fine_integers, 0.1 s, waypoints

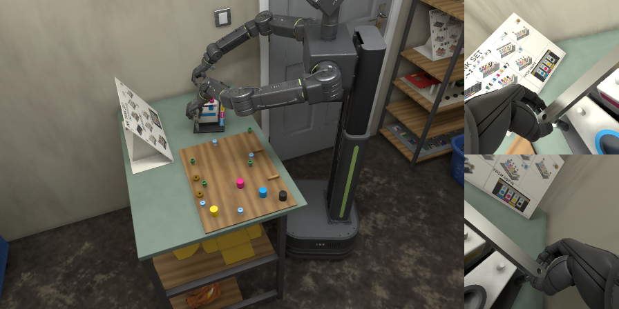R 652 -325 99, 0 0 -100, 100 5 0, 19, tips 13 24 104, 21 55 105, 6 55 105, -8 36 47, -18 35 43. L 634 -32 98, 0 0 -100, -100 -6 0, 19, tips 12 -23 104, 19 -54 105, 5 -54 105, -9 -36 47, -18 -35 43. Base. Camera 286 1308 1127, 10 -72 -69, -99 -7 -7
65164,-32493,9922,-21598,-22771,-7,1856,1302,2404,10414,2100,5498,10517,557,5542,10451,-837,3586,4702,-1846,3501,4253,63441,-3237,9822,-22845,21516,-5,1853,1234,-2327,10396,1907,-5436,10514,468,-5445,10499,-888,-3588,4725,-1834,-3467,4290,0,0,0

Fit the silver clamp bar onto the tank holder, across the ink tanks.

65133,-32475,9404,-21572,-22755,10,466,1468,4683,9539,1877,4222,10112,518,4590,10084,-843,3600,4681,-1760,3333,4413,63489,-3274,9241,-22756,21611,50,384,1466,-4524,9560,1784,-4290,10154,433,-4410,10039,-906,-3613,4717,-1802,-3469,4287,13,-11,-4
